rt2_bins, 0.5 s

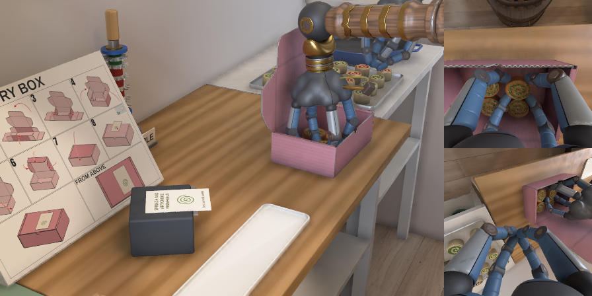R 584 -304 156, 29 46 -84, 78 39 49, 11, tips 0 -17 178, 10 -1 177, -1 14 177, -10 -2 177. L 605 -36 30, -12 0 -99, -67 74 8, 51, tips 0 34 179, 34 0 178, 0 -36 179, -37 0 178. Base. Camera 158 1192 647, 45 -78 -43, -87 -50 -1

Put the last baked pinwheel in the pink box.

0 128 128 128 128 128 128 255 128 131 127 123 128 125 128 124 126 131 128 126 128 128 128 128 128 128 181 128 134 129 136 128 130 128 120 130 120 128 130 128 128 128
